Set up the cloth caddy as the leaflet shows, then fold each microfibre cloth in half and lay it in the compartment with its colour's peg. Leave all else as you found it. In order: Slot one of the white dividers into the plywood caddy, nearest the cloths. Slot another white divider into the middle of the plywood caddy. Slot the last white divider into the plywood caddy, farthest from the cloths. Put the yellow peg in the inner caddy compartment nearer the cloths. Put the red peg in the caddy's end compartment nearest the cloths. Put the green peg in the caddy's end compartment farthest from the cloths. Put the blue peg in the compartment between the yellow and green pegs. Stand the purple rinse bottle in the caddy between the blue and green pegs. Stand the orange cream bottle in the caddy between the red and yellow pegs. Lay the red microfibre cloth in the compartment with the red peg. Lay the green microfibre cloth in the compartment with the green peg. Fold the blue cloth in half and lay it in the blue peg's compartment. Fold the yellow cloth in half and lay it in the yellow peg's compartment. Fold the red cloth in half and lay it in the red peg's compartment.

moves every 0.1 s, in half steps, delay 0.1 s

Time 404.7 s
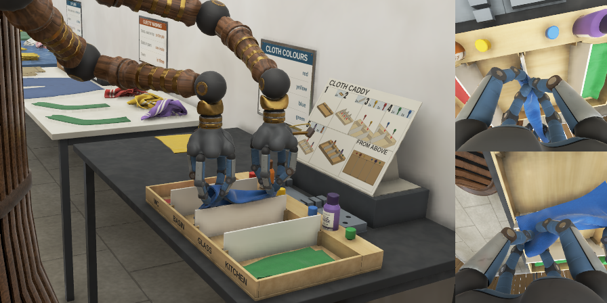C516 R496639627504600492590493457000t500497674i527500679m500516679r475500679e400563681 L538639648504600492590493457000t500506676i528500679m500489677r480500679e489534740

R511516473494502497500 L513516471493500495500
R511518473494502497500 L513518473493500495500
R512522475494500497500 L511520473494502497500
R512524477494500497500e513514489 L511522473494502497500
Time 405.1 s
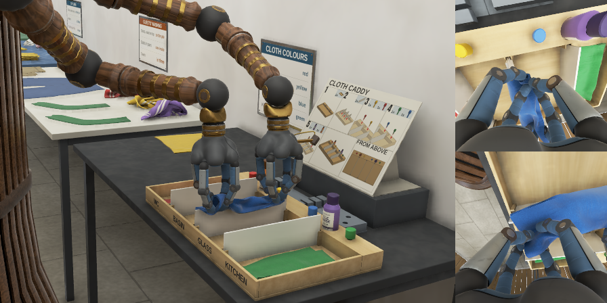C516 R498643622506599488589489456000t500497674i527500679m500516679r475500679e402567678 L541643642506599488589489457000t500506676i528500679m500489677r480500679e489538736

R510524477496502496500 L512524475494502497500
R508522479496502496500 L508522479496502496500
R506518483496502496500 L506518481496500496500
R503512488 L505512485
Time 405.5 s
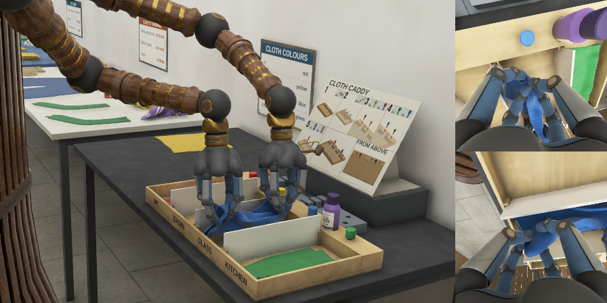C516 R502649616508598483589485456000t500497674i527500679m500516679r475500679e403571676 L544649636508598483588485456000t500506676i528500679m500489677r480500679e489543732

R501506492498500498500 L501506490498500498500
R499502494 L500502496
hold
hold
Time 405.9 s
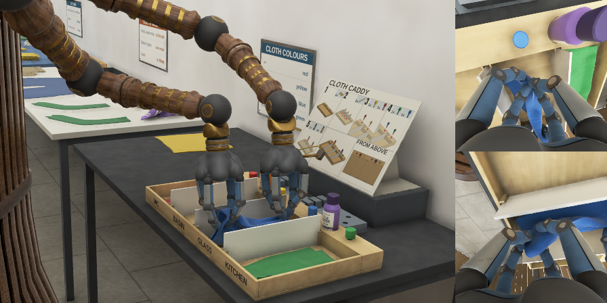C516 R503651615509598481588483456000t500497674i527500679m500516679r475500679e403572675 L545651634509598481588484456000t500506676i528500679m500489677r480500679e488545730

hold
R498500498
R500502496500500502500 L498500496
R499504494 L499502494498502500500
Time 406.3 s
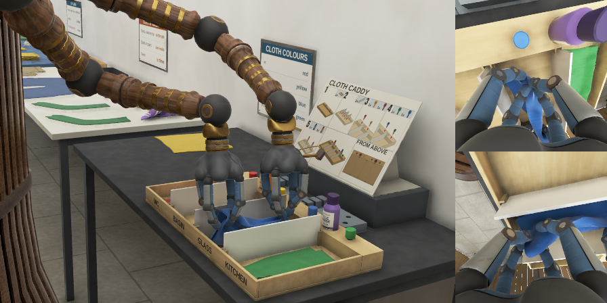C516 R503651614509598481588483456000t500497674i527500679m500516679r475500679e403572675 L545651634509598481588484456000t500506676i528500679m500489677r480500679e488545731

R501504494 L501504492
R501506494500500498500 L501504492498500498500
R501506494 L501506492
R499506494498502498500 L501506492
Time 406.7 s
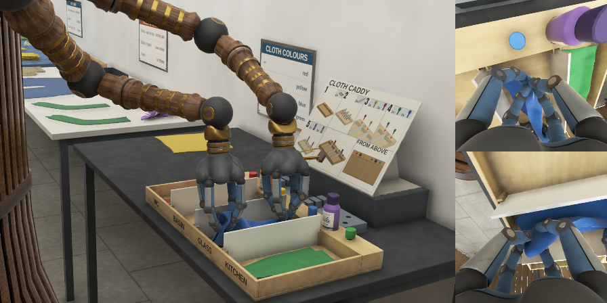C516 R503653613509598480588483456000t500497674i527500679m500516679r475500679e404573674 L546652633509597480588483456000t500506676i528500679m500489677r480500679e488546730

R501506492 L501506490498502498500
R501506492 L501506492
R501506492498500500500 L501506492e501502488
R501506492 L501506490e501502486
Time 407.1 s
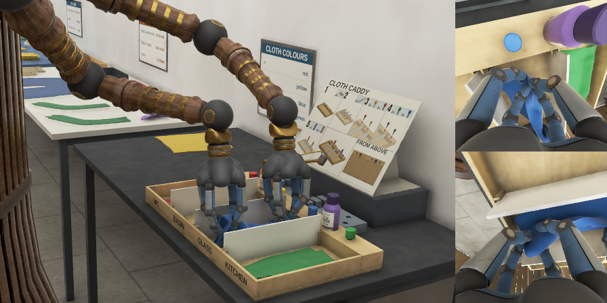C516 R504654612509597479588482455000t500497674i527500679m500516679r475500679e404574673 L547654631509597479587482455000t500506676i528500679m500489677r480500679e488547729

R501506492498500498500 L501506490498500498500e501506488
R501508492 L501506492
R501508492 L501504494498500498500
R501506492498502498500 L501504492
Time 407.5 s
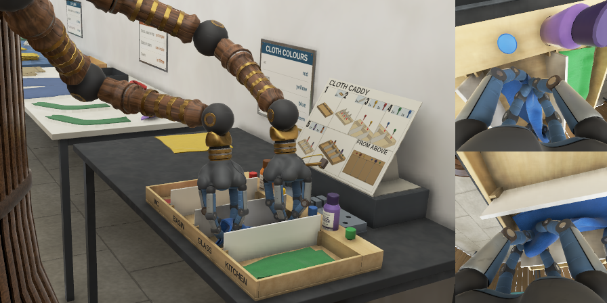C516 R505656610510597478588481456000t500497674i527500679m500516679r475500679e404575672 L548656629510597477587480455000t500506676i528500679m500489677r480500679e488548727

R501506492 L501506492498500498500
R501506494498500498500 L501506492
R501506494498500498500 L501506492498502498500
R499506492496500498500 L501506492496502498500
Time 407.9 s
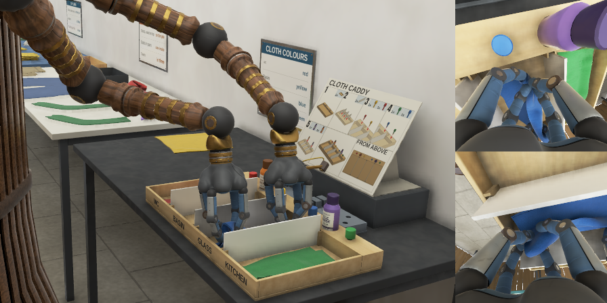C516 R506658609510596476587479455000t500497674i527500679m500516679r475500679e405577671 L548658628511596476587479455000t500506676i528500679m500489677r480500679e488549726

R499506492 L499506494496500498500
R500504496498500498500 L500504496
R500502498 L498502496498500498500
L498498496
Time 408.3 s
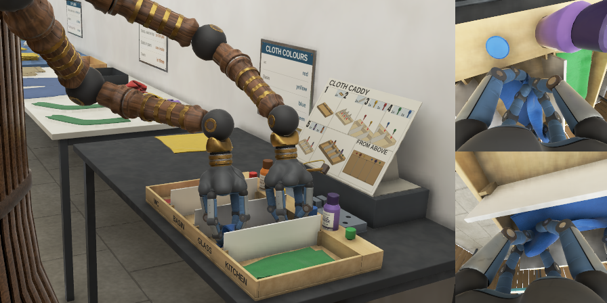C516 R506659608511596474587478456000t500497674i527500679m500516679r475500679e404578670 L549659627511596474587478455000t500506676i528500679m500489677r480500679e487551725

R498500498
hold
hold
R498494498 L498494500502498500500
R496486500502500500500 L496488500504498502500
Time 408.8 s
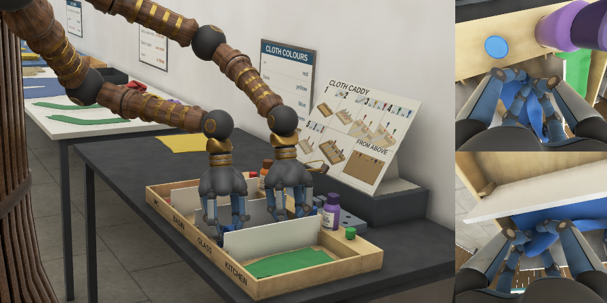C516 R506659608511596474587478456000t500497674i527500679m500516679r475500679e404578670 L549659627512596473586477455000t500506676i528500679m500489677r480500679e487551726

R496476504506500501500 L494478503504500502500
R496468504508500503500 L494468505506500503500
R494462505511500505500 L495460507508500503500
R495456507511500505500 L493456507511500505500
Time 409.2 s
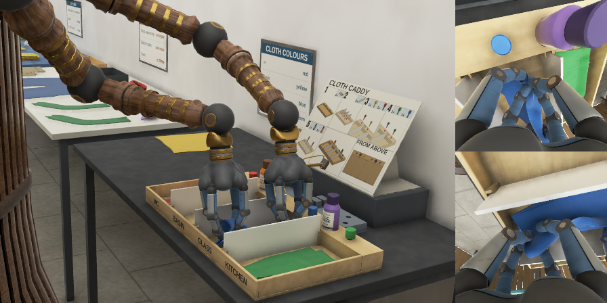C516 R505655609510597477587480455000t500497674i527500679m500516679r475500679e405576672 L548655628511597476587480456000t500506676i528500679m500489677r480500679e488548726

R493454509511500505500 L491454509511500505500e513466493
R493454511511500505500 L491452507508500503500e514464495
R491456509511500505500 L491454509508500503500
R491456511508500503500 L491456513509500505500
